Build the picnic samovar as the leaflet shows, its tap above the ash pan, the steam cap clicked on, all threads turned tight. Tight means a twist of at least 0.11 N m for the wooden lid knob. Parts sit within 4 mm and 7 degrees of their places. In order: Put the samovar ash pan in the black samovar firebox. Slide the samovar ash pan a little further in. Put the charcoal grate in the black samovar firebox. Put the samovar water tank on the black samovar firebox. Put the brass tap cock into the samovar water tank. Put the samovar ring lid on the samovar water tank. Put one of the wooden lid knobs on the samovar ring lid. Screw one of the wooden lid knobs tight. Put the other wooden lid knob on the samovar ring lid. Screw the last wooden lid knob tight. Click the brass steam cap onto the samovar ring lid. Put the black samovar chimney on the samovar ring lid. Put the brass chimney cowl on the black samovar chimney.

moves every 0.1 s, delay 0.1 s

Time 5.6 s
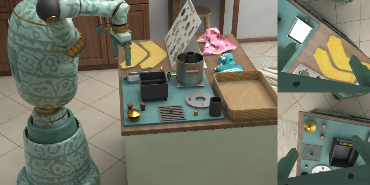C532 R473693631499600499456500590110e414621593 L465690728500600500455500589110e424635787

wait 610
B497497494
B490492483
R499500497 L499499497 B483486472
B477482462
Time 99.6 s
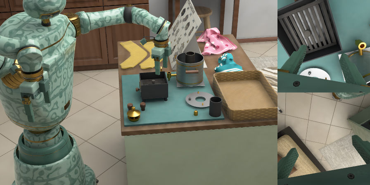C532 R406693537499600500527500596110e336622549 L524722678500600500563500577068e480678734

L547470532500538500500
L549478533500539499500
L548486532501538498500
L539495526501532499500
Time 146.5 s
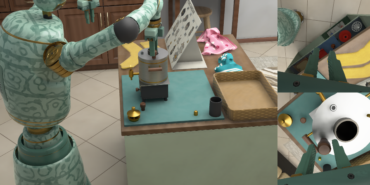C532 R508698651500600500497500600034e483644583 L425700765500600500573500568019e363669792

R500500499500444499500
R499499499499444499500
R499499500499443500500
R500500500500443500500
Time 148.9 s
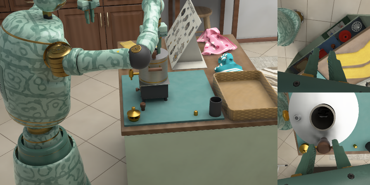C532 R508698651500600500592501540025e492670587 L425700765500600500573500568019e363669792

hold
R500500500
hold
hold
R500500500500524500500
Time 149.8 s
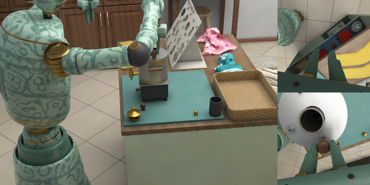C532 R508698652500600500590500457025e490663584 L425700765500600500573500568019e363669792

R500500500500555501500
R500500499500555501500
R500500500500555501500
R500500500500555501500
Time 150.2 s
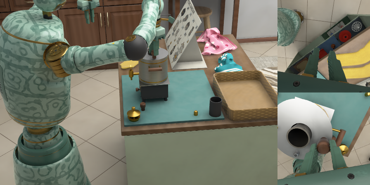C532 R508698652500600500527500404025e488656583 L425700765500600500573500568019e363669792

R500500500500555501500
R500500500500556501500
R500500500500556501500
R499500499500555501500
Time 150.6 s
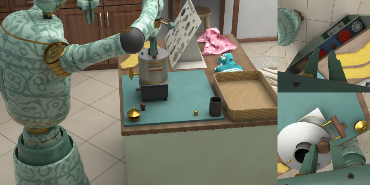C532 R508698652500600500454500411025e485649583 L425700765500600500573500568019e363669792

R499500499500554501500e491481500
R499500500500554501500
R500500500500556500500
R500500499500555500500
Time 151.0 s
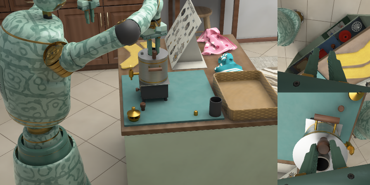C532 R508698652500600500403501476025e482641584 L425700765500600500573500568019e363669792

R499500499500556501500e497494502
R499500499500555501500e501501501
R500500500500555501500e501501501
R499500500500555501500e500500500
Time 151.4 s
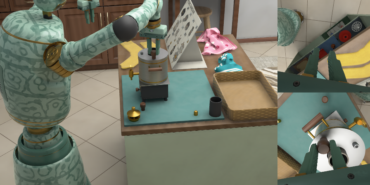C532 R508698651501600500418501557025e481639585 L425700765500600500573500568019e363669792

R499500500500555501500e500500500
R499500500501556501500e500500500
R499500500501555501500e500501498
R499500500501556501500e501502499
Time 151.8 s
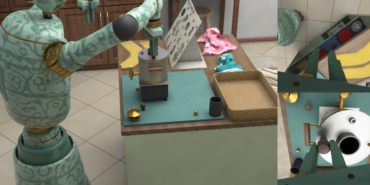C532 R508698651500600499499501600025e481639585 L425700765500600500573500568019e363669792

R500500500501551501510e500501499
R500500500501532500509
R500499500500511500500
hold
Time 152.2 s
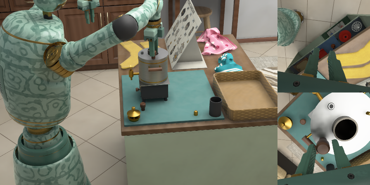C532 R508698651500600499538501592034e480638585 L425700765500600500573500568019e363669792

R499500500500495500500
R500500500500475500500
R500500499500454500500
R500500499500445499500
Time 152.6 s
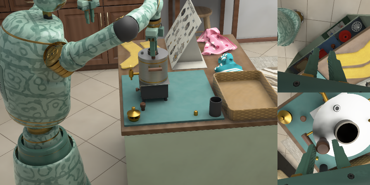C532 R508698651500600499502501600034e482642584 L425700765500600500573500568019e363669792

R499499500501443499500
R499499499500443500500
R500500499500444499500
R500500500500443499500
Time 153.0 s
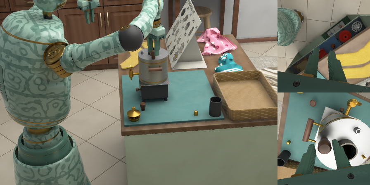C532 R508698651500600500425500566034e486650583 L425700765500600500573500568019e363669792

R499500500500442499500
R499500500500443500500
R500500499499443499500
R500500499500443499500
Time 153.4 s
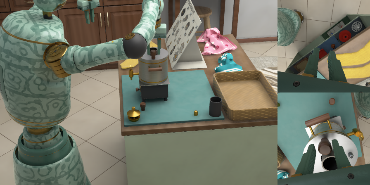C532 R508698651500600500404500472034e489658583 L425700765500600500573500568019e363669792

R499500500500443499500
R500500500500444499500e506519506
R500500500500443499500
R499500499500444499500e502506503
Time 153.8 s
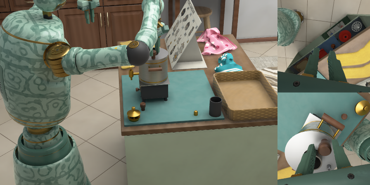C532 R508698652500600501451501413034e491666585 L425700765500600500573500568019e363669792

R499500499500444499500e500499500
R499499500500444499500e500498501
R500499500500443499500e500499501
R500499500500443499500e500499501
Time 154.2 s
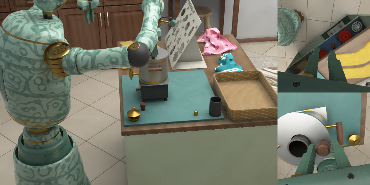C532 R508698651500600500545500411034e491665585 L425700765500600500573500568019e363669792

R499500500500443499500e500500500
R499500500500443500500e500500500
R499499499500443500500e500500500
R499499499500443499500e500500500
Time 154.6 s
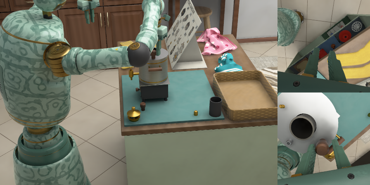C532 R508698651500600500598500478034e491665585 L425700765500600500573500568019e363669792

R500500500500442499500
R500500500500443500500
R500500499500447500466
R500499499500468499500
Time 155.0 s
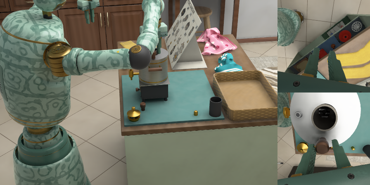C532 R508698651500600499587501550032e492670587 L425700765500600500573500568019e363669792

R499499500500489500500
hold
hold
hold
R499500500500525500500
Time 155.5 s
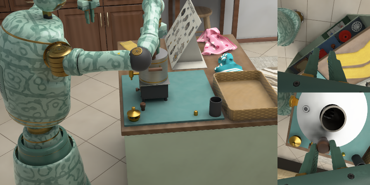C532 R508698651499600499581501558024e492671587 L425700765500600500573500568019e363669792

R499500500500549500500
R499499500500556500500
R500499500500557501500
R500499500500557501500
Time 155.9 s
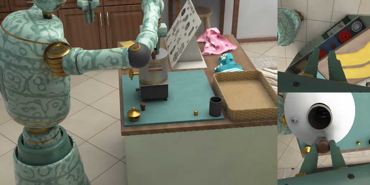C532 R508698651500600500600500493024e491664585 L425700765500600500573500568019e363669792

R500499500500557500500
R500500500500557500500
R500499500500557501500
R500499500500556501500
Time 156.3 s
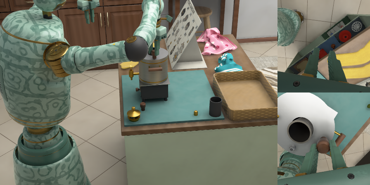C532 R508698652500600500549500413024e488656583 L425700765500600500573500568019e363669792

R499500500500557501500
R499500500500557500500
R499499500500556500500e492480501
R499499500501556501500
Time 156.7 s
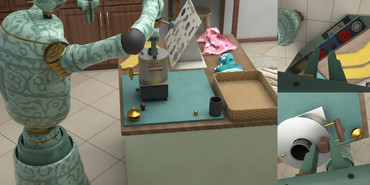C532 R508698652500600500464500407024e485648583 L425700765500600500573500568019e363669792

R500499499501556501500
R500500499500556500500
R500500499499557500500e490479505
R499500499500558501500e492484503
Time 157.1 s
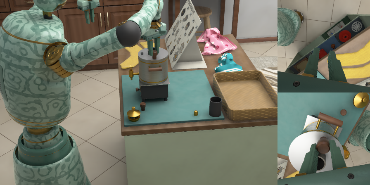C532 R508698652500600500405500468024e481640584 L425700766500600500573500568019e363669792

R499500499500557501500e498496501
R499500499500557501500e501501500
R500500499500557501500e501501500
R499500499500556501500e500500500
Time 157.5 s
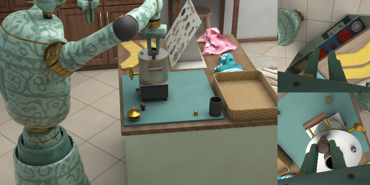C532 R508698652501600500415501552024e481639584 L425700765500600500573500568019e363669792

R499500499500557501500e500500501
R499500499500557501500e500500500
R499500500501556501500e500500500
R499499500501557501500e500500500
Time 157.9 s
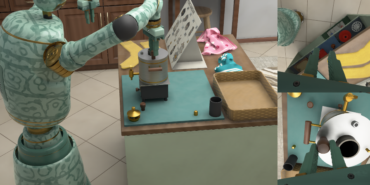C532 R508698651501600499475501597024e481638585 L425700765500600500573500568019e363669792

R499499500501553501510e501502499
R500500500501532500500
hold
R499499500500501500500
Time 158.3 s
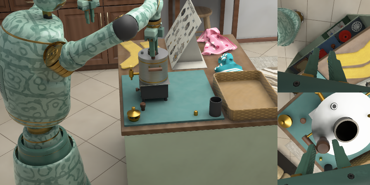C532 R508698651500600500536500593034e481638585 L425700765500600500573500568019e363669792

R499499500500496500500
R499499499500476500500
R500500499500455500500
R500500499500446499500
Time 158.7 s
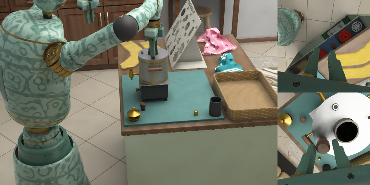C532 R508698651500600500511500599034e482642584 L425700765500600500573500568019e363669792

R500500500500444499500
R499500500500444499500
R499500500500444500500
R500499499500445500500
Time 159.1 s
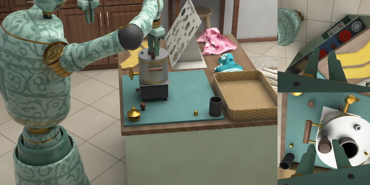C532 R508698652500600500432500573034e486650583 L425700765500600500573500568019e363669792

R500499499500444499500
R500500500500444499500
R499500500500444499500
R499500500500445499500
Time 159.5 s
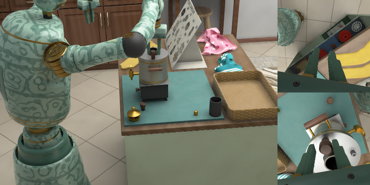C532 R508698652500600500401500484034e489657583 L425700765500600500573500568019e363669792

R500500499500445499500e506519504
R500500499500444499500
R500500500500445499500
R499500500499445499500e502506503
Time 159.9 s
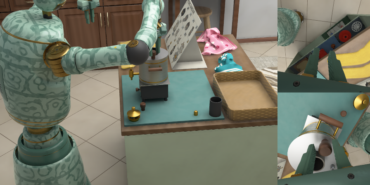C532 R508698651500600501447500415034e491665584 L425700765500600500573500568019e363669792

R499500500500444499500e501502502
R499499500500445499500e500502499
R499499499500445499500e500500500
R499499500500444499500e500500500
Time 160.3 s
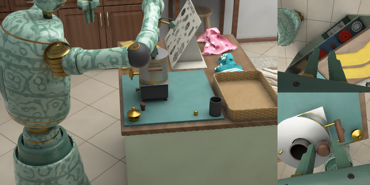C532 R508698651500600500530500405034e491666585 L425700765500600500573500568019e363669792

R500500500500449500466e500500500
R500500500500467500500
hold
hold
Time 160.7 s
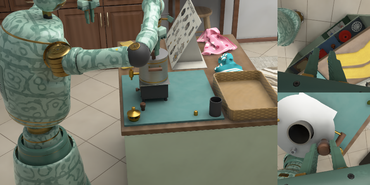C532 R508698652500600500572500431025e491666585 L425700766500600500573500568019e363669792

hold
hold
hold
R499500499500524500500
R499500499500549500500
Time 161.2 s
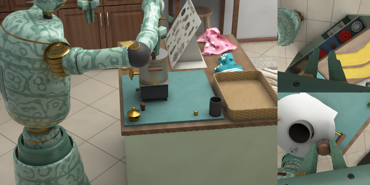C532 R508698652500600500561500420025e491665585 L425700765500600500573500568019e363669792

R499500500500556501500
R499500500500557501500
R499500500500557500500
R500500500500558500500
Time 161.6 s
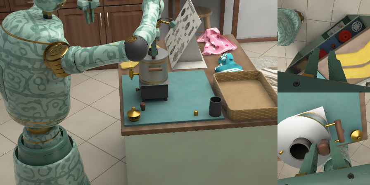C532 R508698651500600500479500402025e488657583 L425700765500600500573500568019e363669792

R500500500501558501500
R500500500500557501500
R500500500500557501500
R500500501500552500500
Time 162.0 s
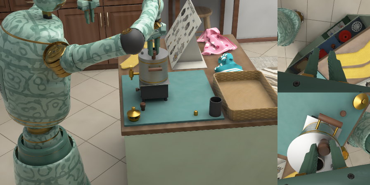C532 R508698651500600500411500455025e486649583 L425700765500600500573500568019e363669792

R500500501500533500500
hold
R500500500500501500500
hold
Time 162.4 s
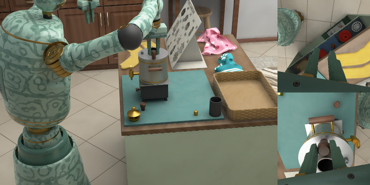C532 R508698651500600500401500483025e485647583 L425700765500600500573500568019e363669792

R500500500500501500500
R500500500500507500500
R500500500500514500500
R500500500500517500500
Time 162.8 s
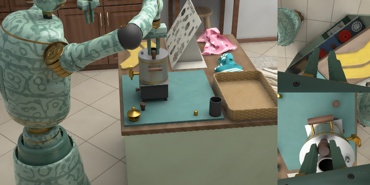C532 R508698651501600500400501495025e484646583 L425700765500600500573500568019e363669792

R500500501500518500500
R500500501500518500500
R500500500500518501500
R500500500500517501500
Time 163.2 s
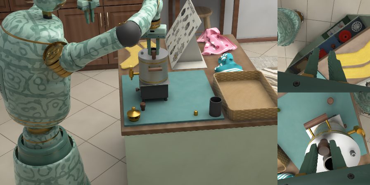C532 R508698651500600500403500522025e483643583 L425700765500600500573500568019e363669792

R500500500500518500500
R500500501500518500500
R500500501500518500500
R500500500501518500500
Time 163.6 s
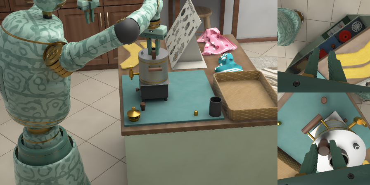C532 R508698651500600499412501548025e482641584 L425700765500600500573500568019e363669792

R500500500501517500500
R501500500500513500500
R500500500500499500500
hold
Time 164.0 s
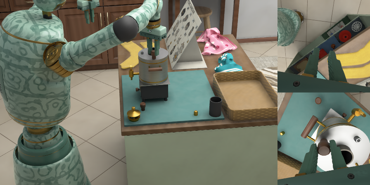C532 R508698651500600500420500560025e481640584 L425700765500600500573500568019e363669792

hold
hold
hold
R499500499500499500510
R499500499500499500509
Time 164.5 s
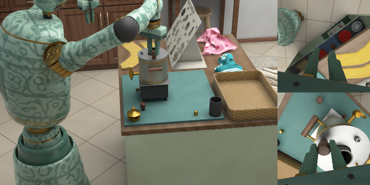C532 R508698651500600500419500558035e481640584 L425700765500600500573500568019e363669792

hold
hold
R500499500
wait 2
R499491500
R498483498501498499500
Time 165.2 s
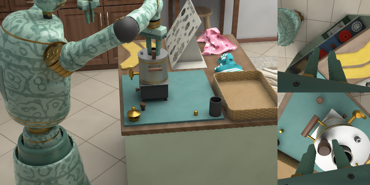C532 R508698651500600500418500558034e481639584 L425700765500600500573500568019e363669792

R494484492504494497500
R490491483506490496508
R484503471509486495500
R479514462511483495500
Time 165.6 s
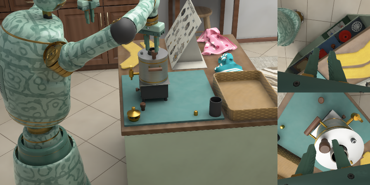C532 R505693646505600507412501548042e477643570 L425700766500600500573500568019e363669792

R479528462511483495500
R481542468511483496500
R485553478510484497500
R489557487510485498500
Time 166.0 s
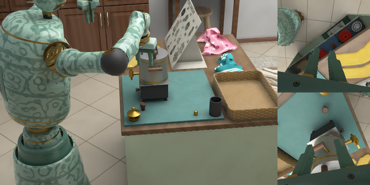C532 R495711630506596528402501521042e468665547 L425700765500600500573500568019e363669792

R492559497510485499500
R495557505509486499500
R498551510508488499500e502510500
R500542512508490500500
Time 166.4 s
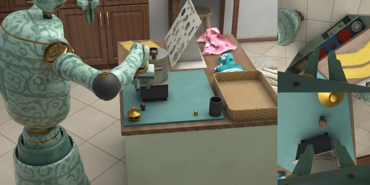C532 R493734631500591541400500501042e465675543 L425700765500600500573500568019e363669792

R500529509505493500500
R500519504503497500500
R500510501
R500504500
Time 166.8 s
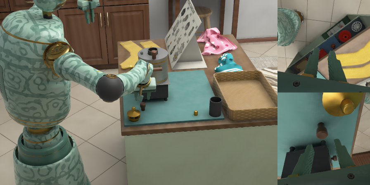C532 R492745634496588547400500492042e467677544 L425700765500600500573500568019e363669792

hold
R500500500
hold
hold
R499507500
